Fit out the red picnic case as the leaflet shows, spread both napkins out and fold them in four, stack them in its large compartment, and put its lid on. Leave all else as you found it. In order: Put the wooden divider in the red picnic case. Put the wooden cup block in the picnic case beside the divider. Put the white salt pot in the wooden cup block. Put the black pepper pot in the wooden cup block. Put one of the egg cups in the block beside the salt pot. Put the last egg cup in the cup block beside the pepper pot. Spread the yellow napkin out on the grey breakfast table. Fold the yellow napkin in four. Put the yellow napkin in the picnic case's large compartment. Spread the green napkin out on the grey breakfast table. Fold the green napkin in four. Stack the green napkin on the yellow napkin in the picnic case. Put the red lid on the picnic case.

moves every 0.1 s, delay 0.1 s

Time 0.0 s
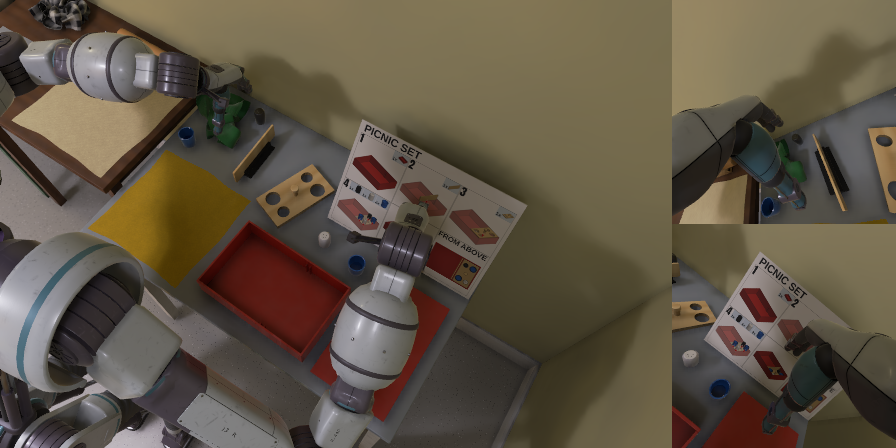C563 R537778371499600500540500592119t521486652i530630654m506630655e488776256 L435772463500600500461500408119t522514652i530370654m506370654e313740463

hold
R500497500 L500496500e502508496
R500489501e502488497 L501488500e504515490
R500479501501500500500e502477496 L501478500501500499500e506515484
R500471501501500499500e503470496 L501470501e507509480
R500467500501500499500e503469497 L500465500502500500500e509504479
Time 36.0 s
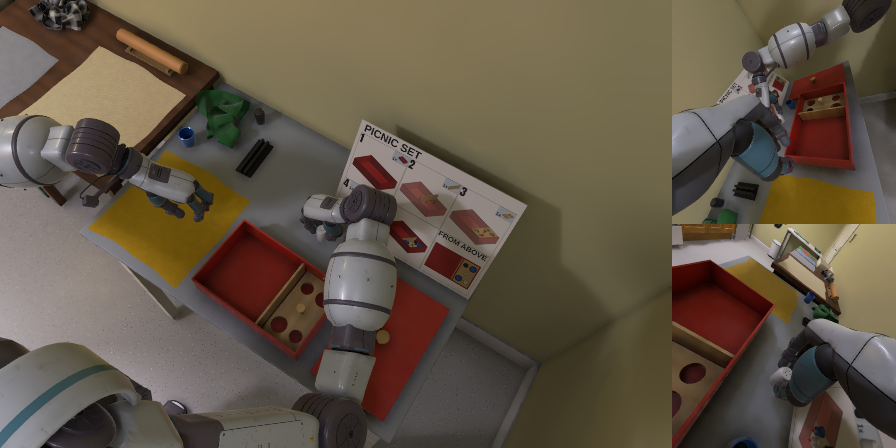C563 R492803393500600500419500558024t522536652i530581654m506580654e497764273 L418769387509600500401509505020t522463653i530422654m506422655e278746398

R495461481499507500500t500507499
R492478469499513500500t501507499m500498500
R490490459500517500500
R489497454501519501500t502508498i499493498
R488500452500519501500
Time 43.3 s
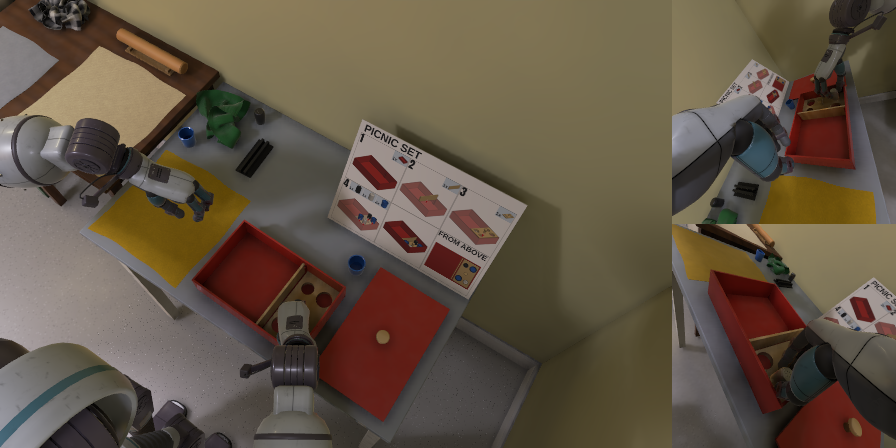C563 R477811328502600504498496600023t520537653i530580654m506580654e476757187 L418769386509600500401509505020t522463653i530422654m506422655e278746398

hold
Rt501504499i500497499
R500503499t500501500i500500501m500499500
R500502499t500499500i500501500m500501500
Rm500501500
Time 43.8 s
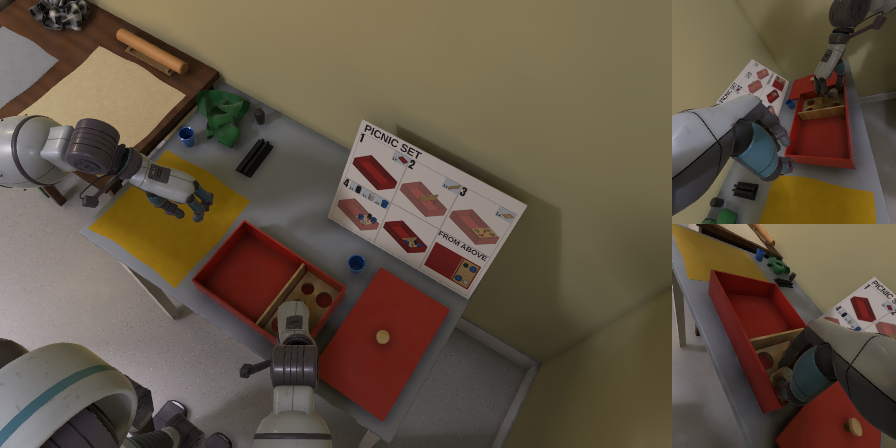C563 R477811328502600503498497600024t520537653i530581655m505580654e476757187 L418769387509600500400509505020t522463653i530422654m506422655e278746398

R500501500t500498500i500501499m500501500
Rt500497500m500501500
Rt500495500i500503500m500503500
R500500500t501495500m500503499
Rt501494500
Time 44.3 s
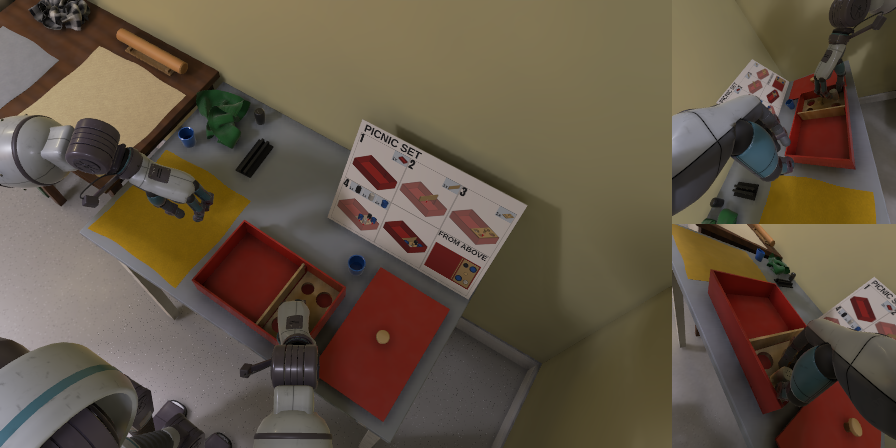C563 R477811329502600503498497600028t519535653i530584654m505583654e476757187 L418769387509600500401509505020t522463653i530422654m506422655e278746398

Ri500499500m501500500
Rm500499501
Rt500496501
Rt500496501
Rt500496501 Lt500501501i500497501m500501499
Lt499512503i498484504m500509493
Lt499528503i495471503m502522471
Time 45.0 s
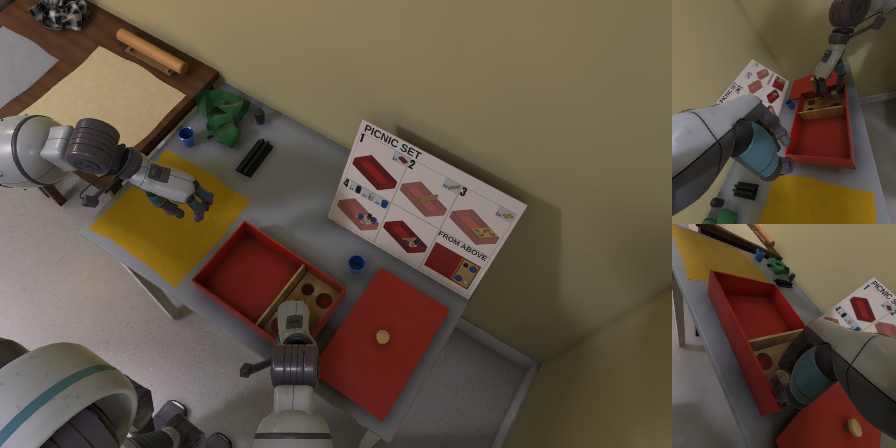C563 R477810329502600503498497600032t520532653i530584654m505583655e476757187 L418769387509600500401509505024t521465654i530417656m506424653e278746398

Lt500543499i494458498m502523452
Lt501536497i493466495m503511454
Lt501526496i496477495m501503472
Lm500502489
Lm500501493
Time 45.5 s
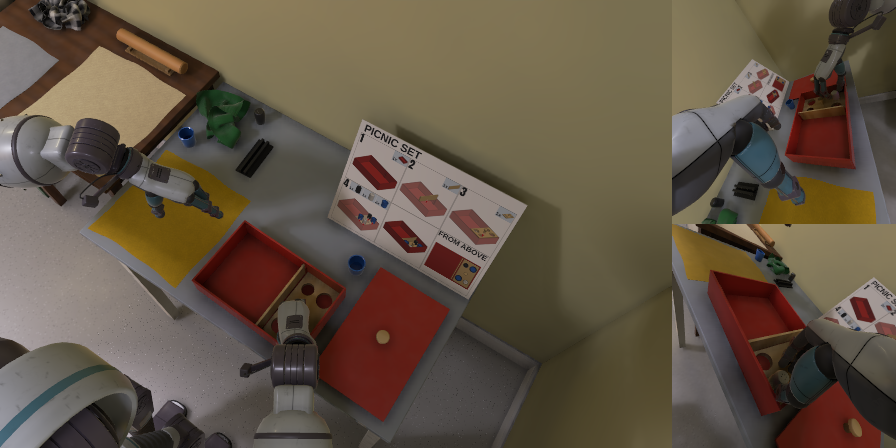C563 R477810329502600503498497600032t520532653i530584654m505583655e476757187 L418769387509600500401509505083t522512652i522371653m508446598e278746398

hold
hold
Lm500499499
Rt500498501 L501501504t499492502i499509502
L504504514t499489502i499513502
R500497500 L508507527500500501500t500486501i500515501
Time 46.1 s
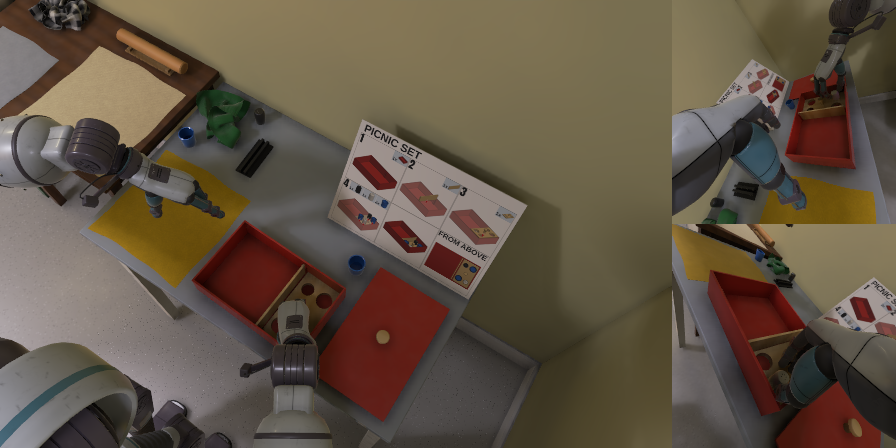C563 R477810329502600503498497600032t520532654i530584654m505583655e476757187 L418769388509600500400509505080t521510653i521375654m508446593e278746398

R499488500t500498500 L512511541500501501500t500488500i500512500
R500476500 L514512549500502501500t500491500i500511500
R502462500t501501499m500501500 L514514553500502501500t500491500i500510500
R507452499 L514514553500502501500t500490500i500511500
R515448498 L515514553501501501500t500490500i500511500
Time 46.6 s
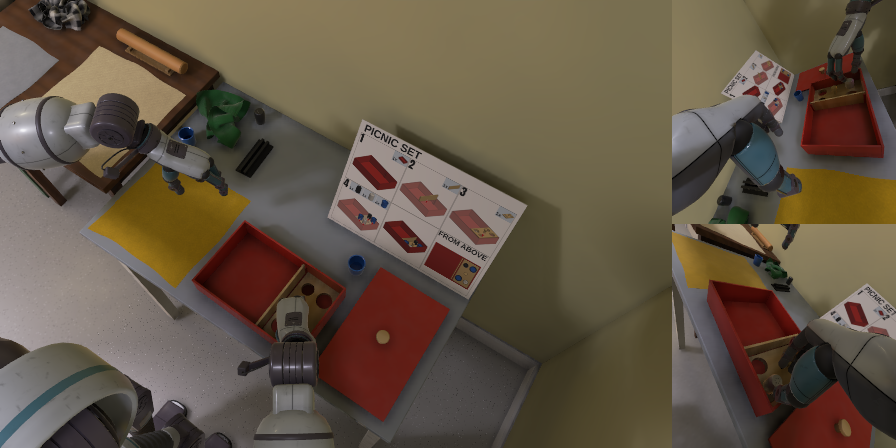C563 R477799329502600504498496600033t520531653i530584654m505584655e482752187 L424775409507600499400507507052t521493654i521395655m508445593e285744403

R526452496501500501500t501501500e526471497 L515513553501501501500t500490500i500511500
R538461494e523469493 L515513553501501501500t500490500i500505500
R547470491501500501500e518469490 L514514553501502502500t500497500i500501500
R552476491501500501500 L515514553t500499500i500504500m500500499
R554479491502500501500 L515513553501501501500i500501500m500500499
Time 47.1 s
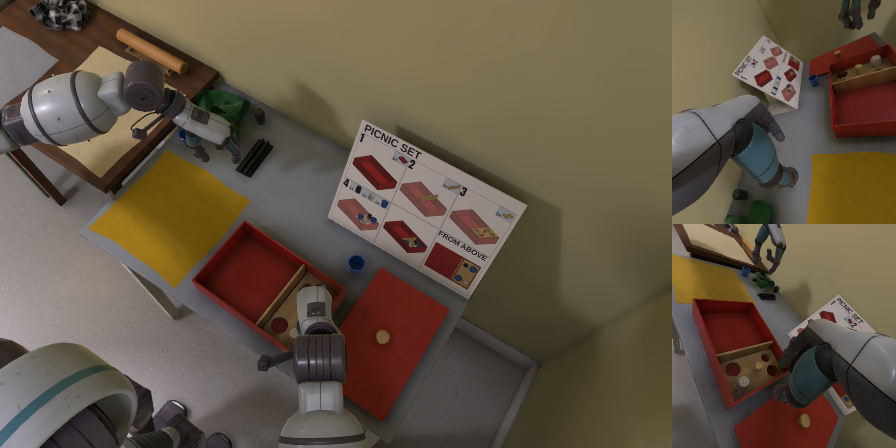C563 R494779326501600505498495600032t521532653i530584654m505584655e493737184 L431782436504600499401505510035t521481654i522406655m508445593e298744408

R555481491502500501500 L514514553501501501500t500497500i500502500m500501500
R550482491 L514514553501502501500t500499500i500501500m500500501
R540485493501500500500 L515514553502502501500t500495499i500505499m500500499
R527490496 L515514553502501502500t500498500i500501500m500499500
R514496498 L514513553501501502500t500498500i500501500
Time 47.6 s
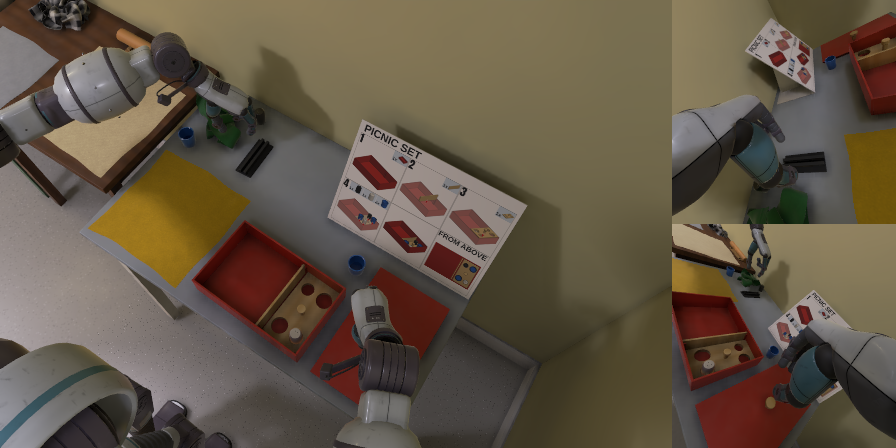C563 R518770322500600508498492600032t521532653i530584654m505584655e496730183 L438789462503600499401503513030t521478653i522410654m508446592e317742413

L514513553501501502500t500499500i500498500m500500501
L514513553502501501500
L514512549502501501500i500499500
L511509540502501501500
L508506527
